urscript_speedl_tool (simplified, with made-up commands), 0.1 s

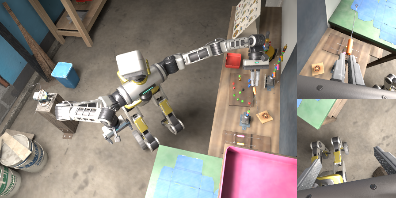R -339 1034 452, 0 100 0, -83 0 -56, 110. L 350 1017 665, -6 71 -70, -100 0 9, 8. Base. Camera 1388, -16 84 52, 98 19 0

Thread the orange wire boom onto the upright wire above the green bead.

right: speedl(in_tool([0.000, 0.000, 0.000, 0.00, 0.00, 0.00]), a=5)
right: rq_move(0)
left: speedl(in_tool([0.024, -0.011, 0.031, 0.00, 0.00, 0.00]), a=5)
left: rq_move(241)
set_base([0.000, 0.000, 0.00])
